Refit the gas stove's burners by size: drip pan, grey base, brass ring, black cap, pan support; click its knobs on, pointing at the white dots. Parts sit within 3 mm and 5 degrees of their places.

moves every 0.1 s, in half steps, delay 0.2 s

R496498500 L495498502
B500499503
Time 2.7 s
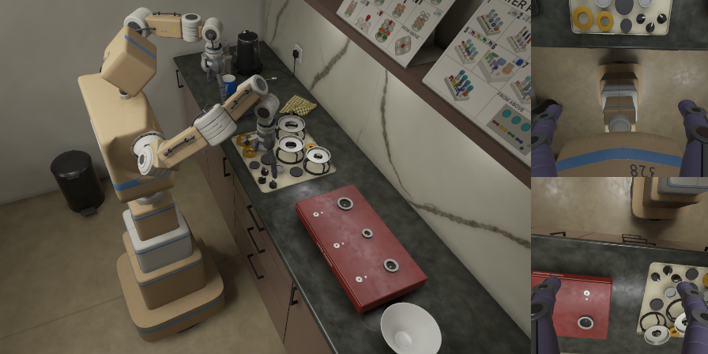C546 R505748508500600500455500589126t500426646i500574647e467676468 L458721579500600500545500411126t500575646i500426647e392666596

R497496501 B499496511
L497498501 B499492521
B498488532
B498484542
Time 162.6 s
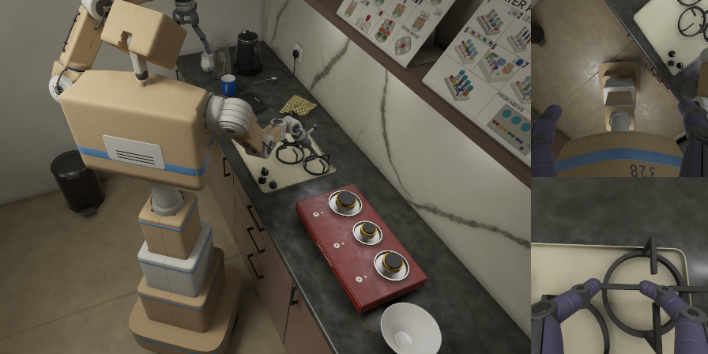C546 R565816600552582523540500408041t500471645i500529646e499751532 L434685591500600500597500476126t500575646i500426647e377630553

R501430489
R503418479501498498500e521506475
R506416470e531506468
R512420452e537504460
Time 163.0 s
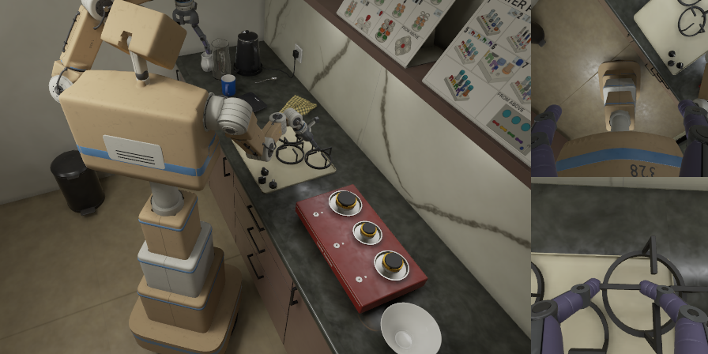C546 R565803598553582524540501408041t500471645i500529646e501753527 L434685592500600500597500476126t500575646i500426647e377630553

R514426438498498499500
R521440424
R525452412497498501500
R529462403
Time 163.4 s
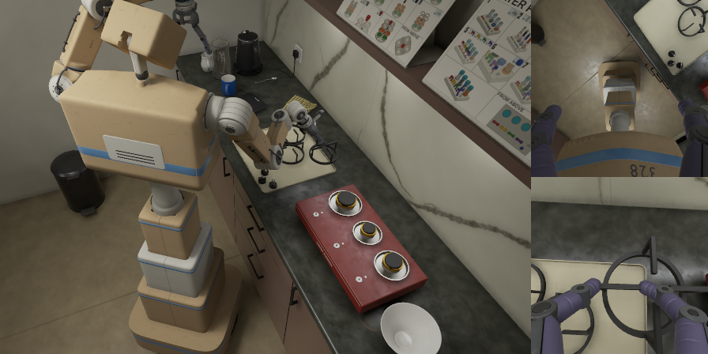C546 R569788586552582525542501409041t500472645i500529646e509754516 L434685591500600500597500476126t500575646i500426647e377630553

R530472401
R529478399
R530480397
R531482395
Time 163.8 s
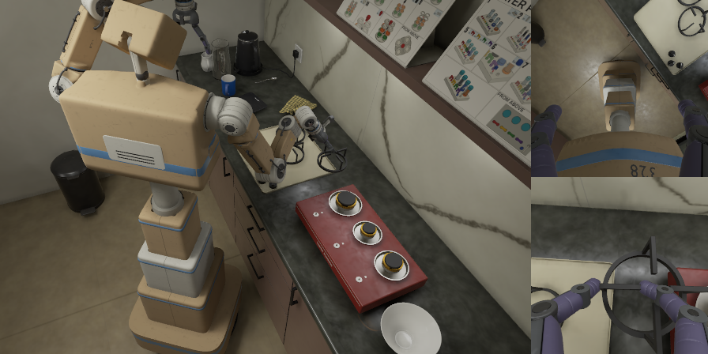C546 R575782565551582525543501410041t500472645i500529646e508757503 L434685591500600500597500476126t500575646i500426647e377630553

R531482399
R532482398498502499500
R532482398
R531482395498504499500
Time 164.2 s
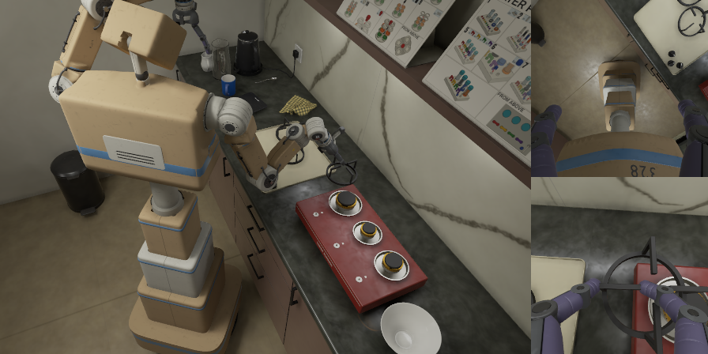C546 R583779543551582525542501409041t500472645i500529646e500760503 L434685591500600500597500476126t500575646i500426647e377630553

R531484395
R529484399498504499500
R529486399
R530490397
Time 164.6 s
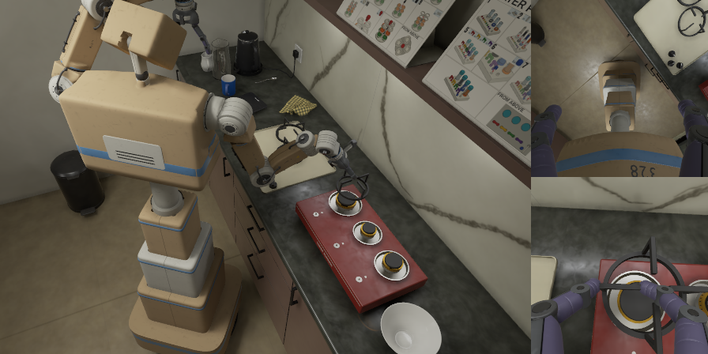C546 R589776521552582524541501409041t500472645i500529646e502759508 L434685591500600500597500476126t500575646i500426647e377630553

R527500402498502499500
R527512408
R523524420
R520538432
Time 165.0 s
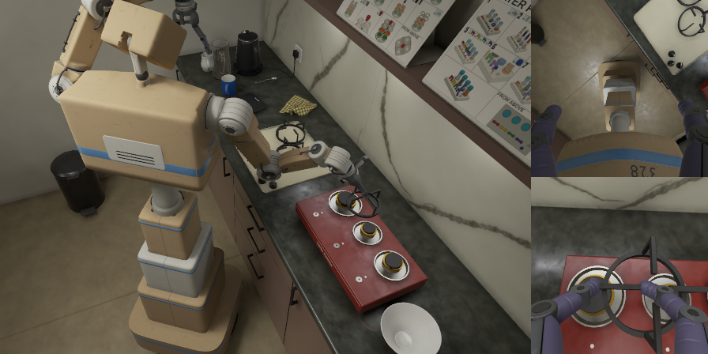C546 R596777500552582524540501408041t500472645i500529646e511755511 L434685591500600500597500476126t500575646i500426647e377630553

R514546449
R507548468
R502546479
R501536489498502499500
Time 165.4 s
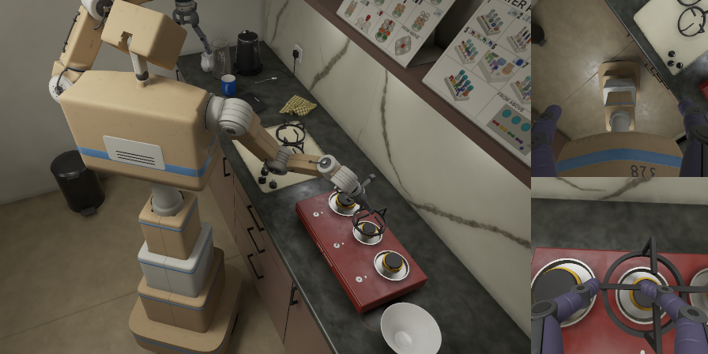C546 R600787489552582524540501408041t500472645i500529646e517750514 L434685591500600500597500476126t500575646i500426647e377630553

R497526496
R496514500
R496504500
R496500498
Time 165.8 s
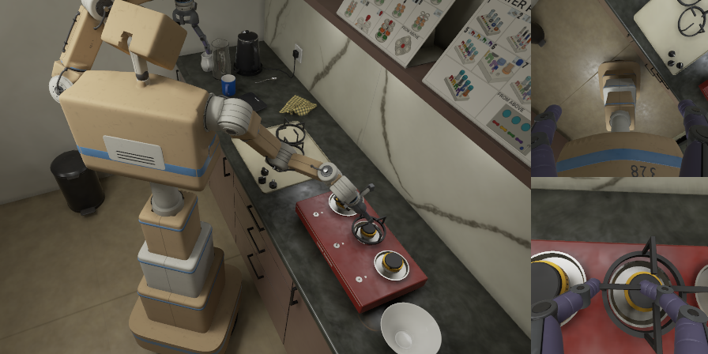C546 R600794487553582523539501408041t500472645i500529646e518749517 L434685591500600500597500476126t500575646i500426647e377630553

hold
R498494499498500499500
hold
hold
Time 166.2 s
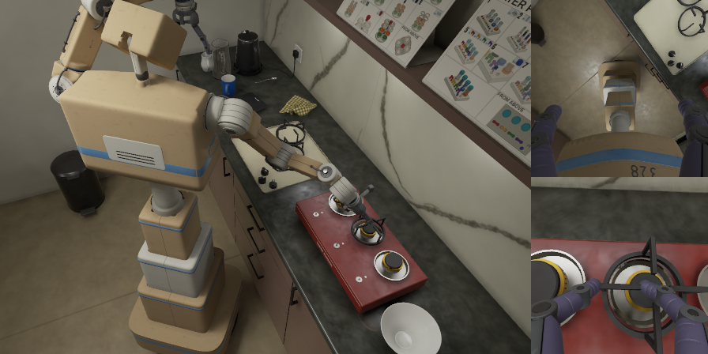C546 R600794487553582523539500408041t500472645i500529646e518749517 L434685591500600500597500476126t500575646i500426647e377630553

R496496498
R496500498
R495504497
R496504498
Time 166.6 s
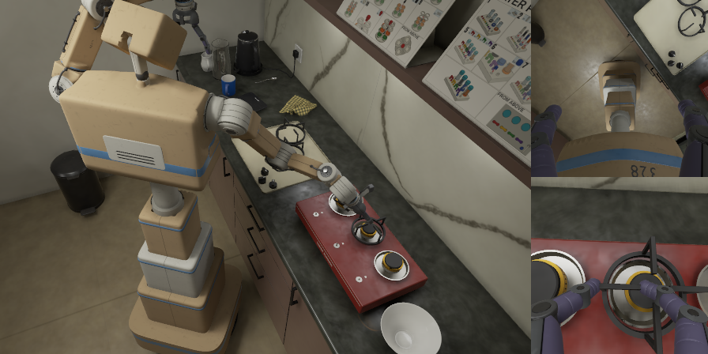C546 R600795488553582523539500408041t500472645i500529646e518749517 L434685591500600500597500476126t500575646i500426647e377630553

R496504498
R496504498
R496506498
R496506498
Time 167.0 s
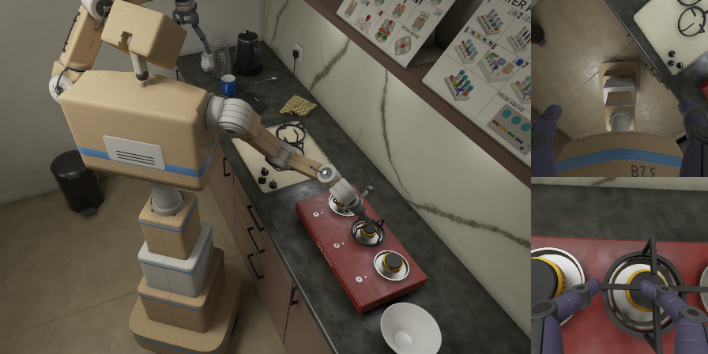C546 R600797488553582523539500408041t500472645i500529646e518748517 L434685591500600500597500476126t500575646i500426647e377630553

R496504498
R496504498
R498506499t500527490i500461483
Rt500509498i500485497
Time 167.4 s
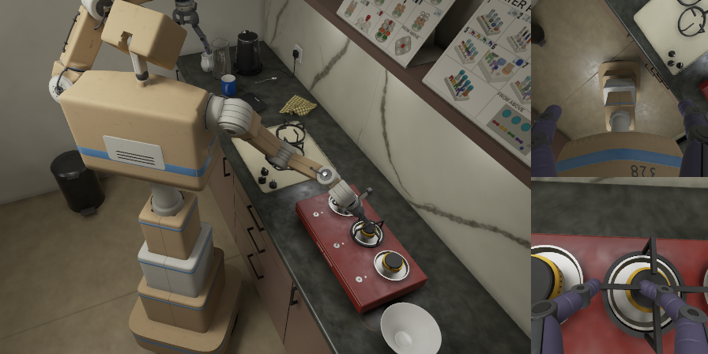C546 R600799487553582523539500408041t500472645i500529646e518748518 L434685591500600500597500476126t500575646i500426647e377630553

Rt500499500i500501500
Rt500497500i500503500
Rt500495500i500504500
R496496498t500495500i500505500
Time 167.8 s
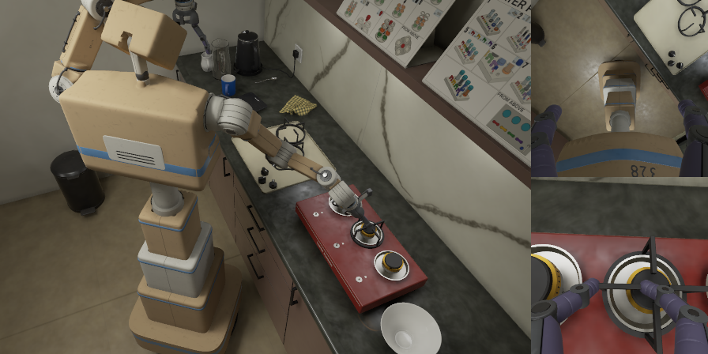C546 R600800488553582522539500408046t500469646i500531647e518748518 L434685591500600500597500476126t500575646i500426647e377630553

Rt500495500
Rt500498500
Ri500501500
hold
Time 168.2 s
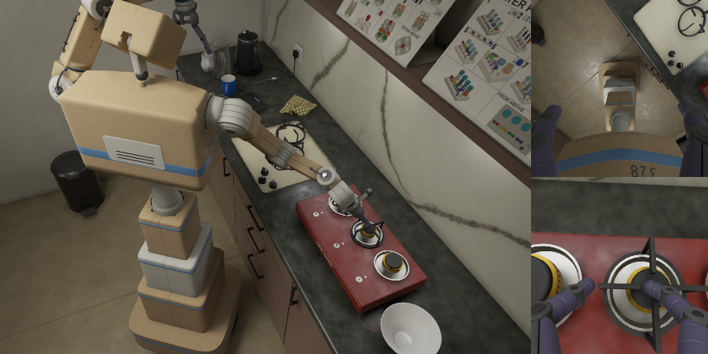C546 R600800488553582522539500408055t500464645i500536647e518748518 L434685591500600500597500476126t500575646i500426647e377630553

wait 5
R496488500
R496478500t500499500i500501500
R498466499
R498460499
R497466496
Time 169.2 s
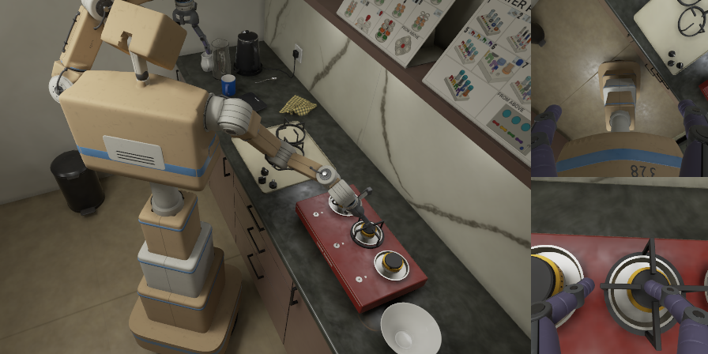C546 R600797488553582522539500408056t500464645i500536647e518749518 L434685591500600500597500476126t500575646i500426647e377630553

R497476496
R498486499
hold
hold
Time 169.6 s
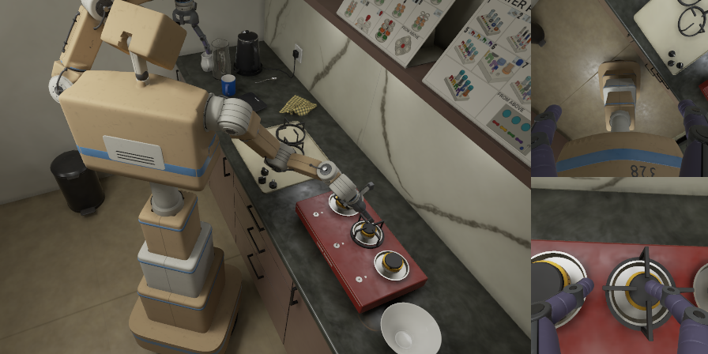C546 R600791488553582522539500408057t500463645i500536646e517750516 L434685591500600500597500476126t500575646i500426647e377630553

hold
R499496502
R503494512502500501500
R507490526
R511488541501500503500
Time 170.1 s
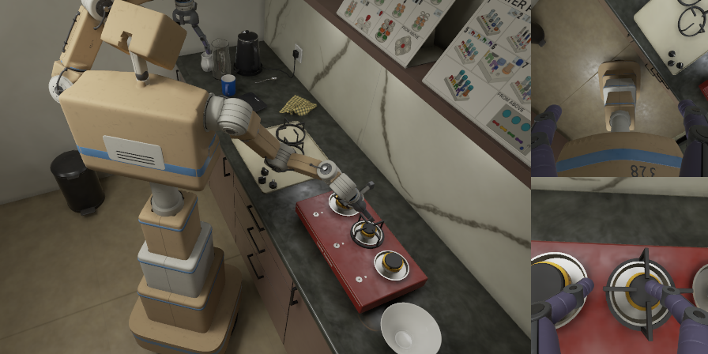C546 R600791488553582522539500408057t500463645i500536646e517749516 L434685591500600500597500476126t500575646i500426647e377630553

R514488558
R514488571501498503500
R513486588500498504500e489504508
R507488604500498504500e487506509
